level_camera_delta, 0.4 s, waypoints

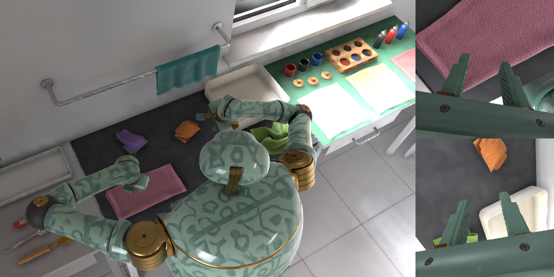R 94 1211 891, -22 90 39, -43 -44 79, 39. L -183 1350 676, 3 98 18, 98 1 -22, 39. Base. Camera 1451, 5 83 56, 100 -6 0

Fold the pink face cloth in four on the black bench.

R528387594502500501500 L566528546488455496500 B500500500
